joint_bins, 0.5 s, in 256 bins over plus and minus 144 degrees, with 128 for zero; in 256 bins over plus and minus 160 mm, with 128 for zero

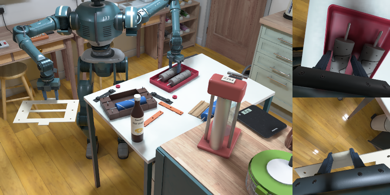R joints 95 35 -107 79 -83 77 -141, 546 -210 109, 1 0 -100, -5 100 0, 49. L joints 54 133 -104 130 -97 43 132, 95 500 44, 1 0 -100, 71 71 1, 59. Torso joints 405. Base. Camera 1941 279 1099, -82 2 -57, 1 100 2

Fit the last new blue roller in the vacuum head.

128 128 128 128 128 128 128 91 128 133 141 129 138 136 124 136 128 128 128 128
